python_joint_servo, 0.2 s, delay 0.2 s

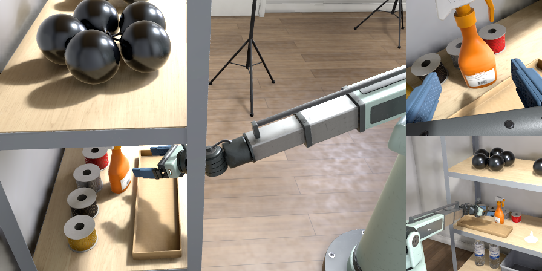R joints -53 73 124 124 -79 -33 -88, 671 639 139, 89 29 -35, 30 -95 -3, 94. Camera 7 1196 915, 50 -61 -62, -76 -65 2
arm.servo_j([-0.932, 1.273, 0.124, 0.124, -1.375, -0.582, -1.536])
arm.gripper.move(0.094)

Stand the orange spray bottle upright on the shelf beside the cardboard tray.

finish()
